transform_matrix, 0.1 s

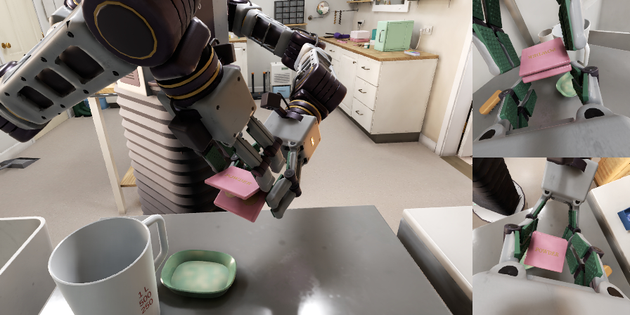R 642 -328 203, -5 52 -85, 100 9 -1, 71. L 640 -312 144, 9 -88 -46, -100 -10 -1, 71. Camera 897 -593 393, -64 62 -44, 71 70 -5
right matrix: -0.073 0.996 -0.054 0.642 0.847 0.091 0.524 -0.328 0.526 -0.008 -0.850 0.203; gripper: 0.071
left matrix: 0.037 -0.995 0.088 0.640 -0.463 -0.096 -0.881 -0.312 0.886 -0.008 -0.464 0.144; gripper: 0.071

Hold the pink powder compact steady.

right matrix: -0.077 0.996 -0.048 0.642 0.920 0.089 0.382 -0.322 0.385 -0.015 -0.923 0.204; gripper: 0.061
left matrix: 0.033 -0.996 0.088 0.640 -0.468 -0.093 -0.879 -0.314 0.883 -0.012 -0.469 0.145; gripper: 0.061
